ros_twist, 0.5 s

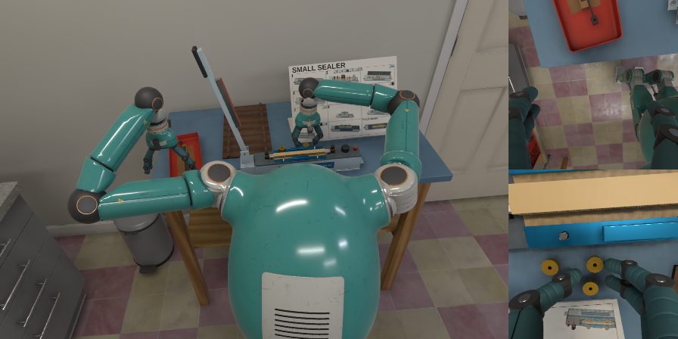R 474 -15 46, -1 1 -100, -15 99 1, 27, tips 0 -23 145, 12 22 147, -12 21 147. L 184 404 174, 0 0 -100, 0 -100 0, 126, tips 0 75 145, 12 -74 147, -12 -74 147. Base. Camera -548 11 826, 74 13 -66, 11 -99 -8

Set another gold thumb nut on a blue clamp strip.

right_twist: {linear: {x: -0.002, y: 0.002, z: -0.033}, angular: {x: 0.00, y: 0.00, z: 0.00}}
right_gripper: {position: 0.027}
right_thumb: {thumb_x: 0.000, thumb_y: 0.000, thumb_z: 0.000}
right_index: {index_x: 0.000, index_y: 0.000, index_z: 0.000}
right_middle: {middle_x: 0.000, middle_y: 0.000, middle_z: 0.000}
left_twist: {linear: {x: 0.000, y: 0.000, z: 0.000}, angular: {x: 0.00, y: 0.00, z: 0.00}}
left_gripper: {position: 0.126}
left_thumb: {thumb_x: 0.000, thumb_y: 0.000, thumb_z: 0.000}
left_index: {index_x: 0.000, index_y: 0.000, index_z: 0.000}
left_middle: {middle_x: 0.000, middle_y: 0.000, middle_z: 0.000}
cmd_vel: {linear: {x: 0.000, y: 0.000}, angular: {z: 0.000}}
